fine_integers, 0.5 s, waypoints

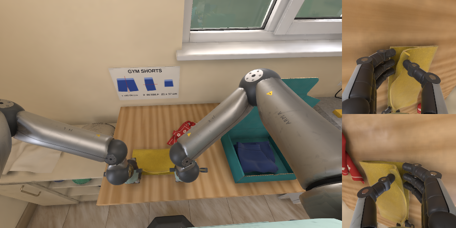R 382 -70 30, 35 0 -93, -93 2 -35, 15, tips 0 -17 145, 23 16 147, 0 16 147, -23 15 146. L 388 153 30, 35 0 -94, 94 -1 35, 15, tips 0 17 145, 23 -15 147, 0 -16 147, -23 -15 146. Base. Camera 134 -4 715, 66 -4 -75, -6 -100 0
38168,-6963,3042,-20076,20409,-3734,1525,0,-1728,14491,2303,1570,14662,0,1567,14660,-2303,1540,14636,38778,15327,3043,20307,20145,3672,1512,0,1706,14509,2303,-1531,14656,0,-1576,14670,-2303,-1543,14642,0,0,0

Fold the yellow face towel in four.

37439,-6881,3220,-20820,21195,-2319,2761,0,-2477,14498,2303,2326,14672,0,2329,14665,-2303,2308,14647,38082,15339,3163,21093,20929,2298,2730,0,2449,14513,2303,-2287,14659,0,-2330,14674,-2303,-2296,14645,25,61,2
